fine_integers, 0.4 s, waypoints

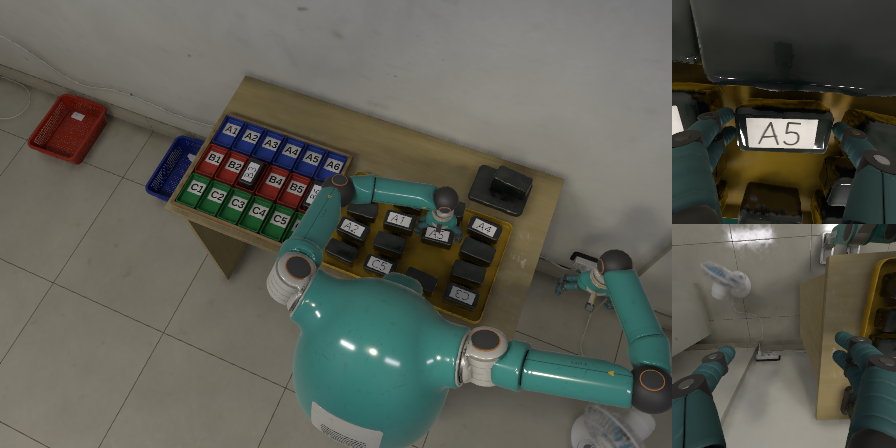R 349 -444 212, 0 -1 -100, 1 100 -1, 110, tips 0 -64 146, 12 63 146, -12 63 146. L 454 -19 43, 0 -1 -100, 10 -100 1, 109, tips 0 64 146, 12 -63 147, -12 -62 147. Base. Camera -323 -130 1753, 36 22 -90, 40 -91 -6
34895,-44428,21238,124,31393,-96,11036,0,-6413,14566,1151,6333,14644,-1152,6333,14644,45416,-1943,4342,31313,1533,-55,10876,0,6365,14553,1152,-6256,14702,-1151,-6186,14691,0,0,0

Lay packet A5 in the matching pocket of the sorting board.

34897,-44425,21234,122,31394,-95,11074,0,-6440,14560,1151,6362,14636,-1152,6363,14635,45400,-1950,4188,31316,1526,-60,8060,0,5977,14633,1151,-5499,14686,-1151,-5488,14670,1,-1,0
